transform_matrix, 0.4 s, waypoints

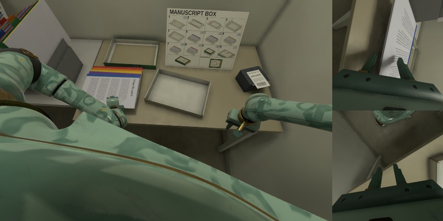R 410 -164 868, 0 -1 -100, 3 100 -1, 32. L 300 409 865, 49 61 -62, 63 25 74, 56. Base. Camera 89 26 1477, 41 18 -89, 41 -91 0
right matrix: -0.999 0.034 0.003 0.410 0.034 0.999 -0.010 -0.164 -0.003 -0.009 -1.000 0.868; gripper: 0.032
left matrix: -0.605 0.629 0.488 0.300 0.751 0.247 0.612 0.409 0.264 0.737 -0.622 0.865; gripper: 0.056
base: 0.000 0.000 0.000

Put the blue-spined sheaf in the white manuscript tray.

right matrix: -0.999 0.034 0.003 0.410 0.034 0.999 -0.010 -0.165 -0.003 -0.009 -1.000 0.868
left matrix: -0.604 0.632 0.486 0.298 0.752 0.249 0.611 0.409 0.265 0.734 -0.625 0.865; gripper: 0.016
